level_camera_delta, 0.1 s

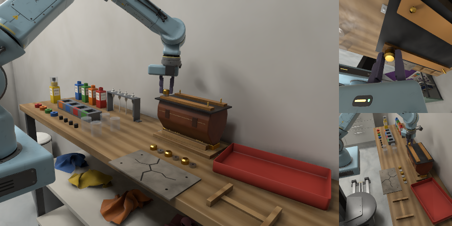R 9 163 845, -1 100 1, 100 1 -8, 24. Base. Camera 350, 1 28 96, 100 -5 0

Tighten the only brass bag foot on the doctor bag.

R498502493499559501476 B500500500
